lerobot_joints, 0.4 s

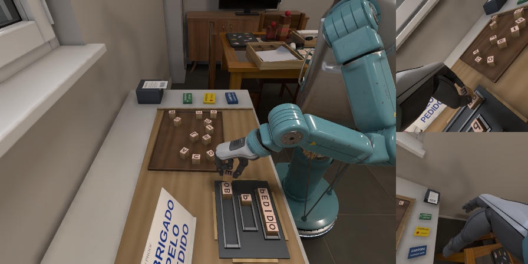R joints 131 0 -84 81 -96 95 -99, 477 74 448, 0 0 -100, 100 0 0, 96, tips 15 -12 123, 21 106 124, 4 106 125. L joints -32 21 66 123 59 -76 -15, 218 559 98, 1 0 -100, -95 -32 -1, 12, tips 15 -27 125, 15 -63 126, 7 -44 63. Torso joints 281. Base. Camera 83 921 555, 42 -65 -64, -84 -54 -1
{"right_j1.pos": 130.7, "right_j2.pos": -0.1, "right_j3.pos": -84.2, "right_j4.pos": 80.8, "right_j5.pos": -95.6, "right_j6.pos": 94.8, "right_j7.pos": -99.3, "right_grip.pos": 100, "right_thumb_x.pos": 15.0, "right_thumb_y.pos": -12.0, "right_thumb_z.pos": 123.1, "right_index_x.pos": 21.2, "right_index_y.pos": 105.6, "right_index_z.pos": 124.3, "right_middle_x.pos": 4.0, "right_middle_y.pos": 106.3, "right_middle_z.pos": 125.3, "left_j1.pos": -32.1, "left_j2.pos": 21.1, "left_j3.pos": 66.0, "left_j4.pos": 123.1, "left_j5.pos": 59.1, "left_j6.pos": -75.7, "left_j7.pos": -14.6, "left_grip.pos": 12, "left_thumb_x.pos": 15.3, "left_thumb_y.pos": -27.3, "left_thumb_z.pos": 124.6, "left_index_x.pos": 15.1, "left_index_y.pos": -63.4, "left_index_z.pos": 126.1, "left_middle_x.pos": 6.6, "left_middle_y.pos": -44.4, "left_middle_z.pos": 62.6, "t1.pos": 280.5, "forward.pos": 0.0, "left.pos": 0.0, "turn_left.pos": 0.0}

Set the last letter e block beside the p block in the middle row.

{"right_j1.pos": 130.6, "right_j2.pos": -0.2, "right_j3.pos": -84.3, "right_j4.pos": 80.9, "right_j5.pos": -95.7, "right_j6.pos": 94.7, "right_j7.pos": -99.2, "right_grip.pos": 100, "right_thumb_x.pos": 15.0, "right_thumb_y.pos": -12.0, "right_thumb_z.pos": 123.1, "right_index_x.pos": 21.2, "right_index_y.pos": 105.6, "right_index_z.pos": 124.3, "right_middle_x.pos": 4.0, "right_middle_y.pos": 106.3, "right_middle_z.pos": 125.3, "left_j1.pos": -35.1, "left_j2.pos": 13.0, "left_j3.pos": 74.0, "left_j4.pos": 120.2, "left_j5.pos": 58.9, "left_j6.pos": -73.4, "left_j7.pos": -16.5, "left_grip.pos": 0, "left_thumb_x.pos": 16.3, "left_thumb_y.pos": -37.6, "left_thumb_z.pos": 122.4, "left_index_x.pos": 16.6, "left_index_y.pos": -53.4, "left_index_z.pos": 123.5, "left_middle_x.pos": 6.5, "left_middle_y.pos": -43.9, "left_middle_z.pos": 63.2, "t1.pos": 280.9, "forward.pos": -0.1, "left.pos": 0.0, "turn_left.pos": 0.0}
